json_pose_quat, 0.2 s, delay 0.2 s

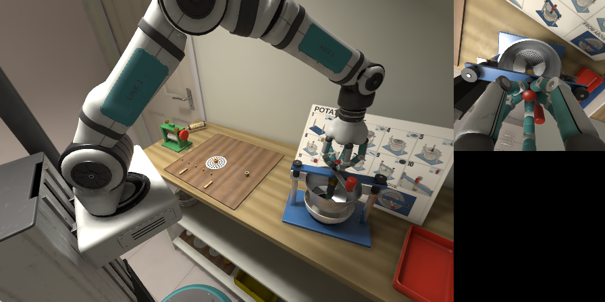R 627 -233 1245, 0 0 -100, -22 -98 0, 19, tips 0 -16 145, 15 -5 145, 10 15 145, -11 15 146, -17 -5 145. Base. Camera 96 -456 1650, 44 70 -56, 81 -58 -10
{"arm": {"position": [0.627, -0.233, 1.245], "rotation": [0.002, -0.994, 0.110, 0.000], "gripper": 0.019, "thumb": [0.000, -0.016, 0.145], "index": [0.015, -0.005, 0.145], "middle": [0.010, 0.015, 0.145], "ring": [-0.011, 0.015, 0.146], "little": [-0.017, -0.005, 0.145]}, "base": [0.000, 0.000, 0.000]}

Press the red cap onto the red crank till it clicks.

{"arm": {"position": [0.626, -0.233, 1.236], "gripper": 0.002, "thumb": [-0.001, 0.005, 0.131], "index": [-0.014, 0.004, 0.123], "middle": [-0.008, -0.008, 0.125], "ring": [0.008, -0.011, 0.122], "little": [0.011, 0.005, 0.124]}}
